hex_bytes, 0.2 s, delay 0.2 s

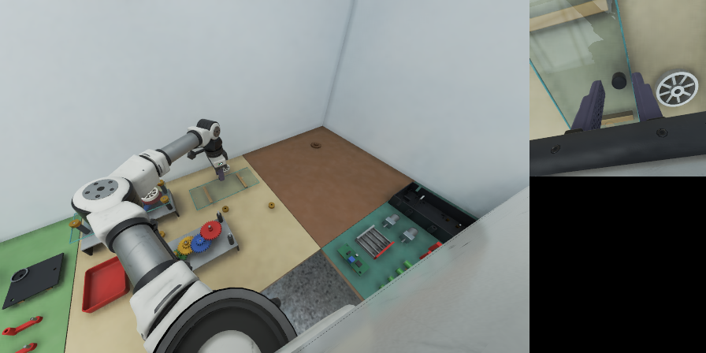R -197 545 555, 0 100 0, -53 0 85, 34. Base. Camera 594, 0 71 71, 100 0 0

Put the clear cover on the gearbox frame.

80780482A800800800B1B800800800
